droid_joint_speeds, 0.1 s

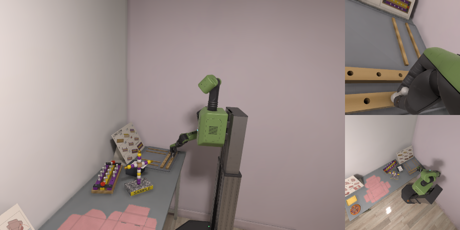R joints -38 50 129 -74 84, 291 -376 45, 0 0 -100, 69 -72 0, 0, tips 15 37 124, 16 57 125, 6 44 67, -10 41 58. Torso joints 736. Base. Camera 283 1361 895, 2 -96 -26, -100 -4 6

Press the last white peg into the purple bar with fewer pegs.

[0.00, 0.01, -0.02, 0.02, 0.01, 1.00, 0.000, 0.000, 0.000, 0.000, 0.000, 0.000, 0.000, 0.000, 0.000, 0.000, 0.000, 0.000, 0.000, 0.000, 0.000, 0.00]
